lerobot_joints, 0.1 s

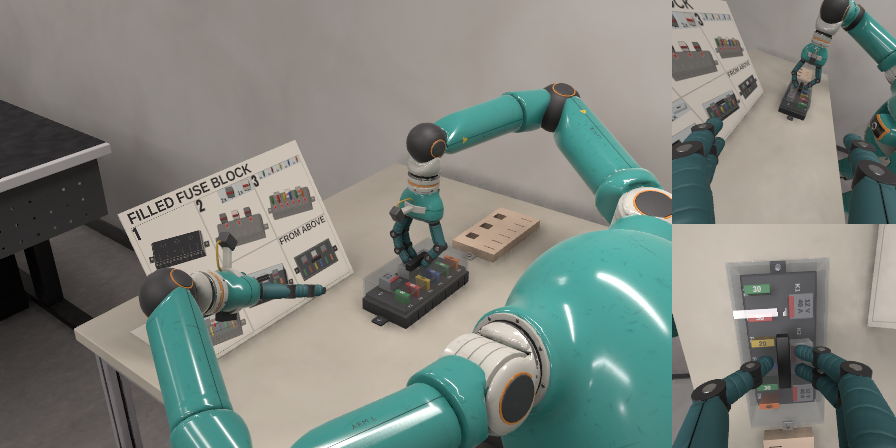R joints 130 62 -83 113 -72 83 -105, 452 -88 88, 3 5 -100, 100 6 3, 22, tips 0 -20 145, 12 19 146, -12 19 147. L joints 18 92 28 107 147 -69 45, 440 270 195, 18 -88 -44, -94 -29 19, 126, tips 0 75 145, 12 -74 147, -12 -74 147. Torso joints 370. Base. Camera -332 859 814, 64 -60 -47, -70 -72 -4
{"right_j1.pos": 129.8, "right_j2.pos": 62.5, "right_j3.pos": -82.6, "right_j4.pos": 113.0, "right_j5.pos": -72.5, "right_j6.pos": 83.5, "right_j7.pos": -105.4, "right_grip.pos": 18, "right_thumb_x.pos": 0.0, "right_thumb_y.pos": -20.0, "right_thumb_z.pos": 144.7, "right_index_x.pos": 11.5, "right_index_y.pos": 19.4, "right_index_z.pos": 146.4, "right_middle_x.pos": -11.5, "right_middle_y.pos": 19.5, "right_middle_z.pos": 146.5, "left_j1.pos": 18.2, "left_j2.pos": 91.5, "left_j3.pos": 27.7, "left_j4.pos": 107.3, "left_j5.pos": 147.4, "left_j6.pos": -68.7, "left_j7.pos": 44.8, "left_grip.pos": 100, "left_thumb_x.pos": 0.0, "left_thumb_y.pos": 75.1, "left_thumb_z.pos": 145.4, "left_index_x.pos": 11.5, "left_index_y.pos": -74.1, "left_index_z.pos": 146.5, "left_middle_x.pos": -11.5, "left_middle_y.pos": -74.1, "left_middle_z.pos": 146.5, "t1.pos": 370.4, "forward.pos": 0.0, "left.pos": 0.0, "turn_left.pos": 0.0}

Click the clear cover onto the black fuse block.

{"right_j1.pos": 131.0, "right_j2.pos": 63.0, "right_j3.pos": -81.2, "right_j4.pos": 112.1, "right_j5.pos": -70.6, "right_j6.pos": 85.1, "right_j7.pos": -106.1, "right_grip.pos": 32, "right_thumb_x.pos": 0.0, "right_thumb_y.pos": -29.0, "right_thumb_z.pos": 145.7, "right_index_x.pos": 11.5, "right_index_y.pos": 27.6, "right_index_z.pos": 146.4, "right_middle_x.pos": -11.5, "right_middle_y.pos": 27.7, "right_middle_z.pos": 146.5, "left_j1.pos": 18.2, "left_j2.pos": 91.5, "left_j3.pos": 27.7, "left_j4.pos": 107.3, "left_j5.pos": 147.4, "left_j6.pos": -68.7, "left_j7.pos": 44.8, "left_grip.pos": 100, "left_thumb_x.pos": 0.0, "left_thumb_y.pos": 75.2, "left_thumb_z.pos": 145.4, "left_index_x.pos": 11.5, "left_index_y.pos": -74.1, "left_index_z.pos": 146.5, "left_middle_x.pos": -11.5, "left_middle_y.pos": -74.1, "left_middle_z.pos": 146.5, "t1.pos": 370.4, "forward.pos": 0.0, "left.pos": -0.2, "turn_left.pos": 0.0}
